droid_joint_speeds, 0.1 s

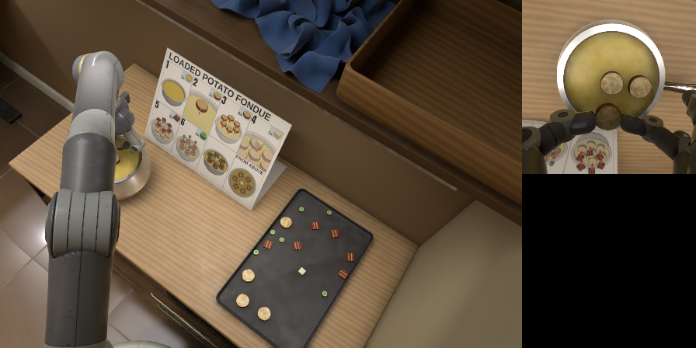R joints -42 42 23 68 -38 84 -74, 436 558 939, -3 4 -100, -38 92 5, 26, tips 0 -27 158, 30 100 174, 0 23 160, -30 101 174. Torso joints 648. Base. Camera 285 -141 1923, 36 35 -87, 79 -61 8

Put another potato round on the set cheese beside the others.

[-0.02, 0.16, 0.09, -0.13, -0.08, 0.01, -0.51, 0.92, 0.000, 0.000, 0.000, 0.000, 0.000, 0.000, 0.000, 0.000, 0.000, 0.000, 0.000, 0.000, 0.000, 0.000, 0.000, 0.00]
